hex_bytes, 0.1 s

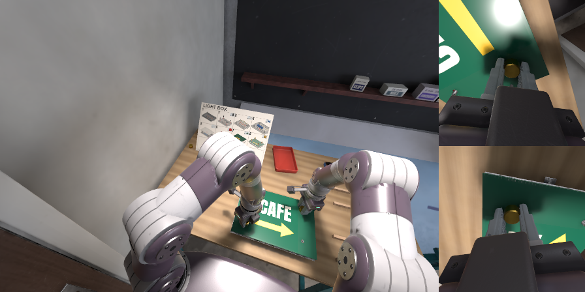R 362 719 349, 0 100 0, 5 0 -100, 26. L 108 719 295, 0 100 0, -85 0 -53, 26. Base. Camera 796, 0 70 72, 100 0 0

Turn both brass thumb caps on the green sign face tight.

800800800800800800910800800800800800800913800800800
